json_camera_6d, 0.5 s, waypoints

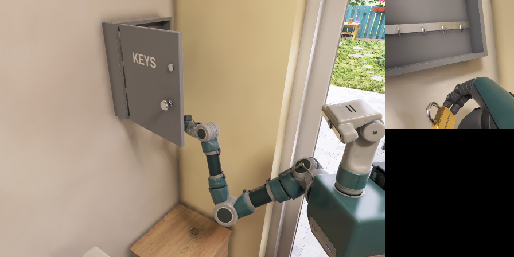R -124 3 1196, -84 40 37, -10 -78 61, 35, tips 14 22 124, 24 72 125, 7 72 125, -10 43 56, -22 41 51. Camera 1761, 0 -89 -45
{"arm": {"position": [-0.124, 0.003, 1.196], "rotation": [-0.538, -0.473, -0.697, -0.105, -0.783, 0.613], "gripper": 0.035, "thumb": [0.014, 0.022, 0.124], "index": [0.024, 0.072, 0.125], "middle": [0.007, 0.072, 0.125], "ring": [-0.010, 0.043, 0.056], "little": [-0.022, 0.041, 0.051]}}

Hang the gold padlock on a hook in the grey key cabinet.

{"arm": {"position": [-0.125, -0.109, 1.156], "rotation": [-0.365, -0.849, -0.381, 0.373, -0.509, 0.776], "gripper": 0.020, "thumb": [0.017, 0.044, 0.118], "index": [0.023, 0.062, 0.123], "middle": [0.006, 0.061, 0.122], "ring": [-0.010, 0.043, 0.056], "little": [-0.021, 0.041, 0.051]}}
